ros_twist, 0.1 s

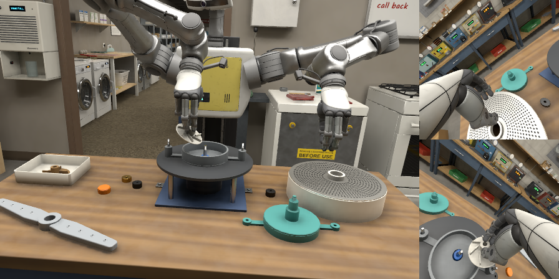R 572 -33 1019, 0 0 -100, 100 -7 0, 13, tips 16 33 134, 25 60 134, 6 63 136, -11 46 60. L 581 325 993, 0 0 -100, -100 0 0, 39, tips 14 -23 134, 26 -78 135, 7 -78 135, -11 -43 71. Base. Camera 1382 57 1245, -95 -5 -31, -6 100 4

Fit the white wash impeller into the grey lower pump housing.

right_twist: {linear: {x: -0.053, y: 0.099, z: -0.063}, angular: {x: -0.04, y: -0.01, z: 0.17}}
right_gripper: {position: 0.000}
right_thumb: {thumb_x: 0.000, thumb_y: 0.000, thumb_z: 0.000}
right_index: {index_x: 0.000, index_y: 0.000, index_z: 0.000}
right_middle: {middle_x: 0.000, middle_y: 0.000, middle_z: 0.000}
right_ring: {ring_x: 0.000, ring_y: 0.000, ring_z: 0.000}
left_twist: {linear: {x: 0.000, y: 0.000, z: 0.000}, angular: {x: 0.00, y: 0.00, z: 0.00}}
left_gripper: {position: 0.039}
left_thumb: {thumb_x: 0.000, thumb_y: 0.000, thumb_z: 0.000}
left_index: {index_x: 0.000, index_y: 0.000, index_z: 0.000}
left_middle: {middle_x: 0.000, middle_y: 0.000, middle_z: 0.000}
left_ring: {ring_x: 0.000, ring_y: 0.000, ring_z: 0.000}
cmd_vel: {linear: {x: 0.000, y: 0.000}, angular: {z: 0.00}}
